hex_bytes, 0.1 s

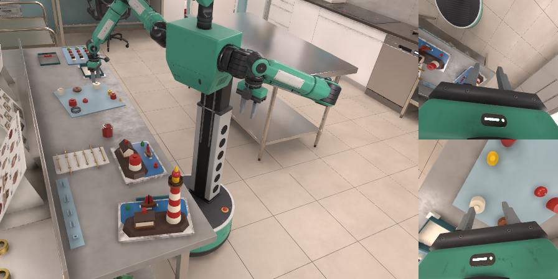R -628 992 2037, 1 100 -1, -10 -1 -99, 64. L 220 674 1199, -1 100 1, 78 2 -63, 40. Base. Camera 1085, 6 56 82, 100 -10 0

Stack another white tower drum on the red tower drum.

7BE76E82181280A82D6B2800800800800800800A30800800800
